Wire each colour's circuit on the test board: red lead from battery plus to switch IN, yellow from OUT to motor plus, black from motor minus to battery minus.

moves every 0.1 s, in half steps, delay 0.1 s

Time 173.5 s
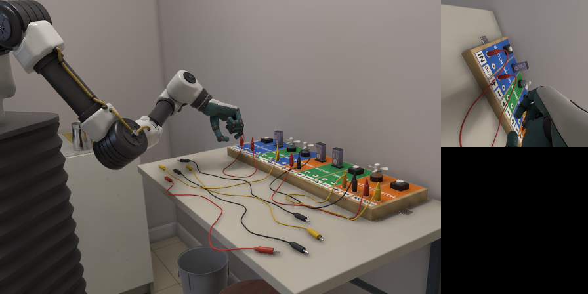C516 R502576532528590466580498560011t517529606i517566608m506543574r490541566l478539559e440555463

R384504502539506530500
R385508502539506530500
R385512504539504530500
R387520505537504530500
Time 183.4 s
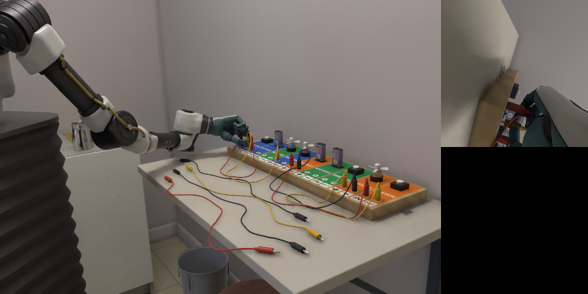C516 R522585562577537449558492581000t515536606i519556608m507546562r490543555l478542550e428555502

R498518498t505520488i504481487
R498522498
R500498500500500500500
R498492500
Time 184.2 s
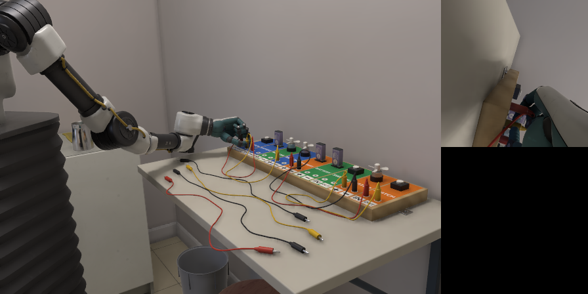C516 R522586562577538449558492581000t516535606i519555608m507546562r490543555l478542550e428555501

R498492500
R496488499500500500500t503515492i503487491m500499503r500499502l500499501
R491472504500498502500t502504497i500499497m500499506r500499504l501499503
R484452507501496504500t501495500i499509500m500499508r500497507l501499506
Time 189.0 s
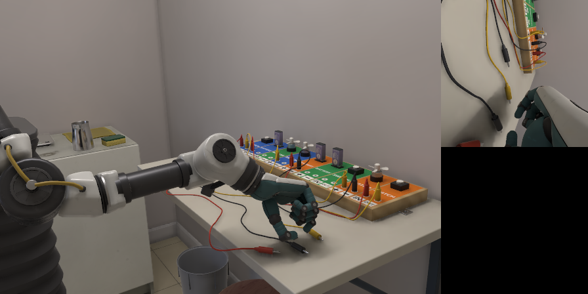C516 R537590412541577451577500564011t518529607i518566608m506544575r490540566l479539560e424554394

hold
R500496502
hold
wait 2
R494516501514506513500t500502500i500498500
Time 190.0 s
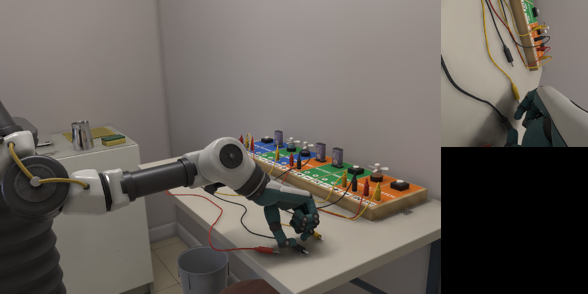C516 R535597412530586458581500559006t518532606i518562607m507544574r490540566l479539559e426553395

Rt501503498i501495498m500500499r500500499l500500499
Rt500497501i500502501m500500501r500499500l500500501
hold
Ri499503502r500500501l500500501
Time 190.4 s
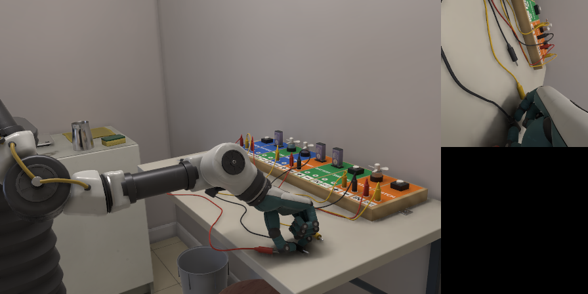C516 R535598412529587459581501559004t518533605i519560607m507544573r490540566l479539559e426554395

Rt500504501i500496501
R500498500
Ri501495500
Rt500499499i500499499
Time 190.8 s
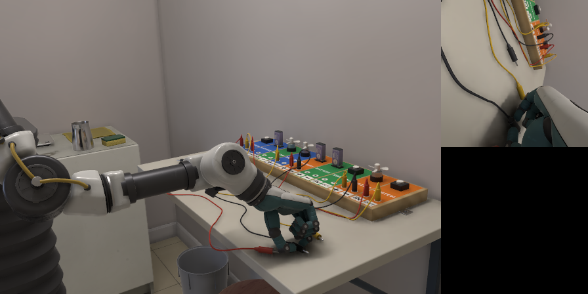C516 R535598412529587459581500559001t518535607i518558608m507544574r490540566l478539560e426553395

Rt500502498i500497498m500500499r500500498l501500499
Rt501505497i501494497m500500497r500500497l501500497
R498498502t501507497i501493497r500500497
Rm500500497r500500497l501500497
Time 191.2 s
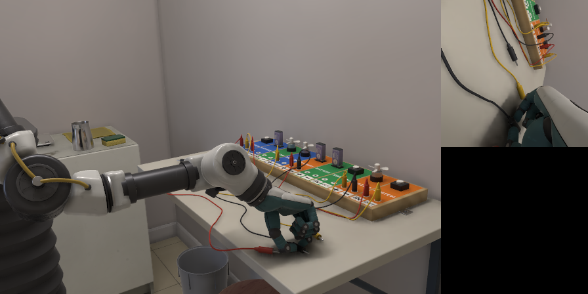C516 R535598412529587459581501559001t518535606i518558607m507544572r490540564l479539558e426553395

Rt500507497i501493497m500500497r500500497l501500497
Rm500500497r500500497
R498496500500494500500m500500497r500500497l500500498
R497490493500480500500
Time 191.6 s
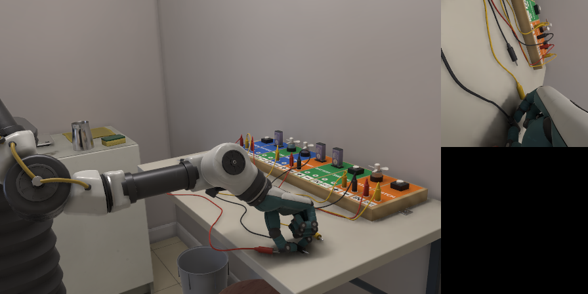C516 R535598412529587459581500559001t518535606i518558608m507544568r490540561l479539555e426553395

R498486489500462500500m500500497r500501497l500500498
R498486487500444500500m500500497l500501498
R498492487500434500500t501508496i502492496m500500497
R498496487500430500500m500501498r499501499l500501499
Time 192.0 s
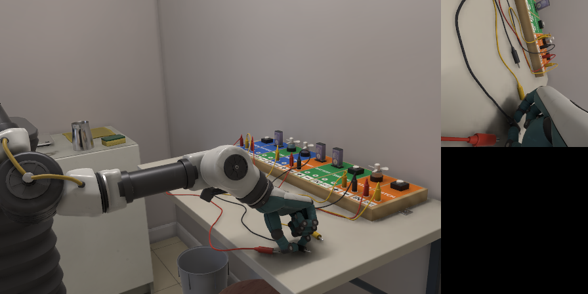C516 R536597410539587468562501578001t518535606i518557608m507544565r491541558l479540553e427548384

R498496487500430500500l500501499
R498494487502430500500m500501499r500501499
R498496489502434500500
R500500490502448500500
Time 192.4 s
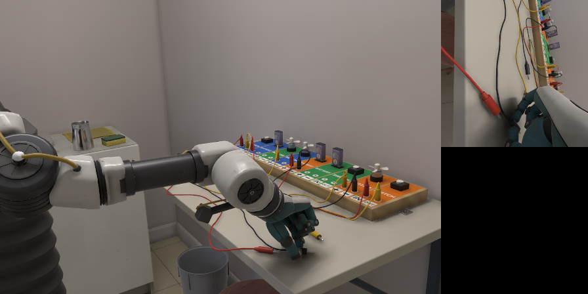C516 R536597408549587491516501599001t518535606i520557608m507545563r490542557l478541552e433539379

R499504494502464500500t501506497i500493496r499501499l500501499
R498502498i500494496
R496500501500494500500t500505498i500495497r500501499
Rt501504498i501496498r500501500
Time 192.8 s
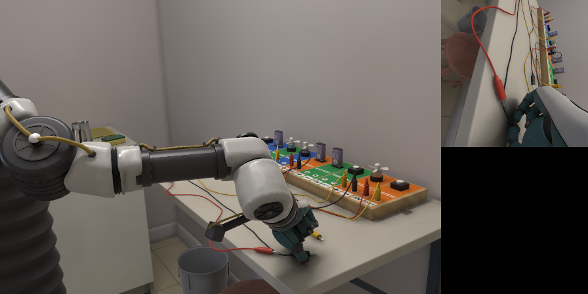C516 R536598408550587500500500600001t518535606i518557608m507545563r490542556l478542551e437536381

Rt501505498
Rt501506497i501495497
hold
Rt500502499i500498499
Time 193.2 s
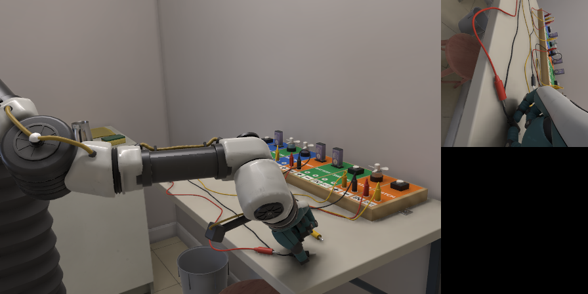C516 R536598408550587500500500600001t518535606i519557608m507545563r490543556l478542551e437536381

R496496499t500499500i500501500
R498488500502508500500t500497500i500503500
R498478500508518502500t500495500i499505500
R498472500516538503500t500493502i499508500m500499504r500498503l500498503
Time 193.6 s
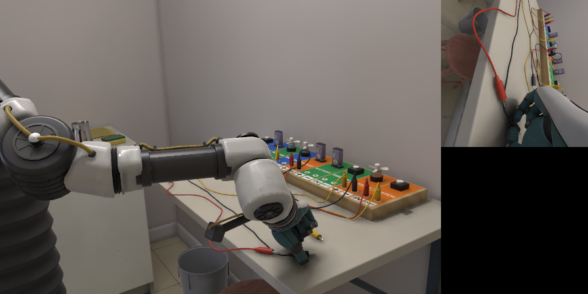C516 R536597407549587499505498600006t518532606i518560608m507545563r490543556l478542551e436536379

R496472499526556505500t499496500i499506500m500499506r500497504l500499503
R494476499529566506500t500499500i500503500m500500506r500498507l501498506
R494478501529564506500m500500506l501499503
R496482501527560507500m499500505r500499503
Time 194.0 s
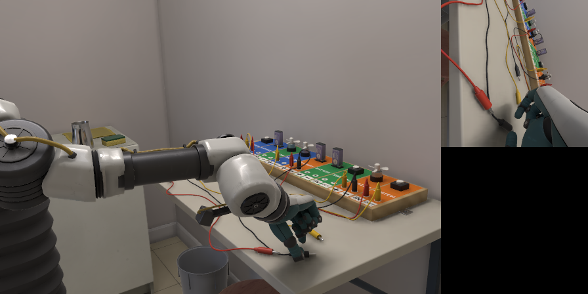C516 R536593407546589496538485591012t518528607i518566608m507544569r490540562l478540555e429536371

R498484502527558507500m499499504r500500502l500500502
R498488502527558507500r500500502
R495490503526558505500m500500501r500500502
R496490501526558505500r500500502l500500502
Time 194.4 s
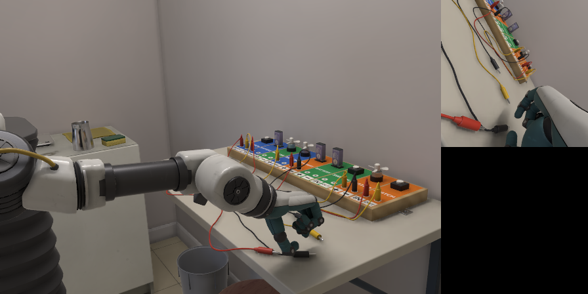C516 R535591406539592496570473567011t518528607i518566608m506543574r490540565l478540558e423541371

R496490501527562505500
R496490499529564506500
R496492499531570506500l501499500
R494494499534578504500
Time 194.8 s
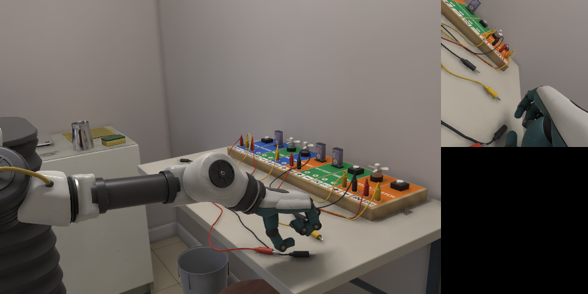C516 R535590406534594498592468522011t518528607i518566608m506543574r490540566l478539559e420546375

R490496500538586501500
R488500500542592496500
R485500501542594492500
R484504501540596491500
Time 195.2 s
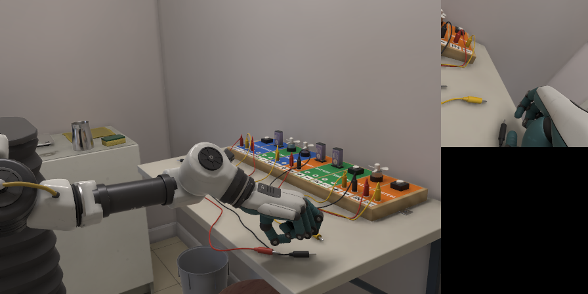C516 R533590406534594503589469467011t518528607i518566608m506544574r490540566l479539559e418554386

R484502501540596491500
R485504501540596491500
R485504503541596489500
R483504503541596489500
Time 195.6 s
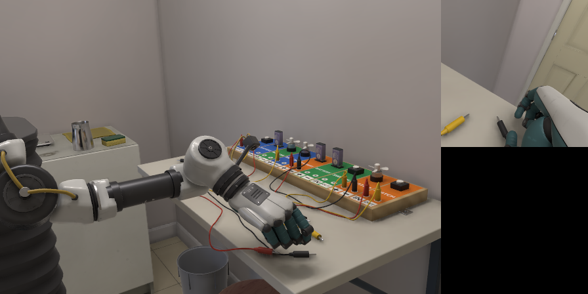C516 R530591406543590504549481415011t518528607i518566608m506544574r490540566l479539559e422558401

R483502503538590491500
R489500502525560495500
R496500501511528498500
R496498499502506500500
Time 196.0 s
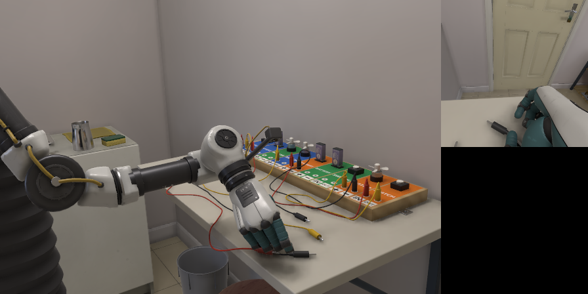C516 R529592407549587500500500400011t518528607i518566608m506544574r490540566l479539559e427556410

hold
hold
hold
R518514503500506500500t500502499i500498499
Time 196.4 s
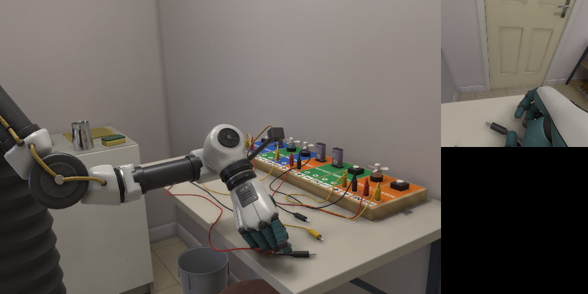C516 R528592406549587500500500400011t518528607i518566608m506544574r490540566l479539559e427556410

R536530505500514500500t500504498i500496498m500500498r500501498l500501499
R533534506t500501499i500498499m501500500r500500499l500501500
R515526505500506500500t500503499i500497499m500500499r500500498l500500499
R502514502t500499501i500501501m500500502r500500501l500500501
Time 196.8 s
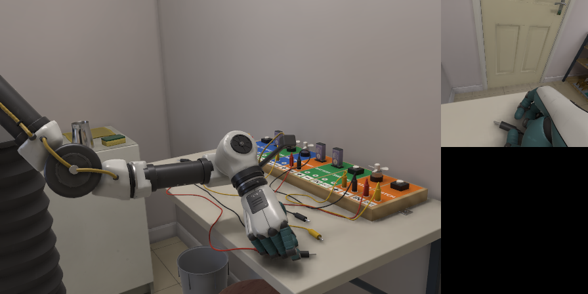C516 R534597407548588497494500400008t518531605i518563607m507543573r490540565l479540559e433553418

Rt500501500i500498500m499500500r500500501
Rt500498501i500501501m500500501l500500501
Rt500499501i500500501
hold
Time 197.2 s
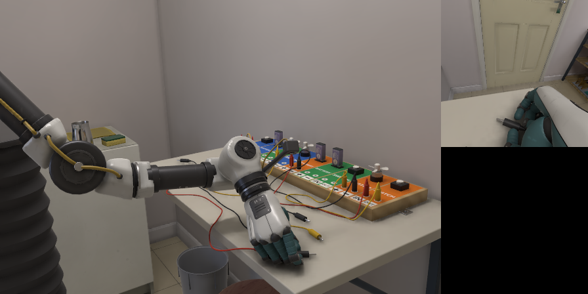C516 R534599407548588497493500400008t518530606i518563608m506543574r490540566l478539559e433553418

R498498502t500505500i501495500
R498500500
R498500500i500495500
Ri500495500
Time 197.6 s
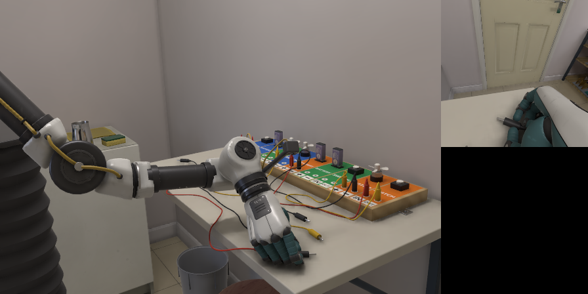C516 R534599407548587497493500400001t518534606i518559608m506543574r490540566l478539559e433553418

Rt500498499i500499499
Rt500501498i501497498m500500498r500500498l501500498
Rt500505497i501495497m500500497r500500497
Rt500506497m500500497l501500497
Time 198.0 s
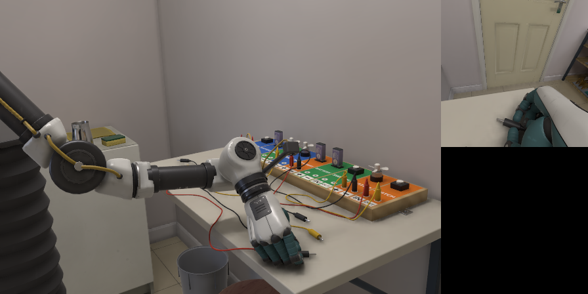C516 R534599407548588497493500400001t518534605i519557607m506543572r490540564l479539558e433553418

Rt500506498i500495498m500500497r500500497
R496494501498500502500t500502500i500498500m500500497r500500497l500500498
R496474501491492506500m500500497r500500497l500500498
R497452504484482511500m500500497r500500497l500500498
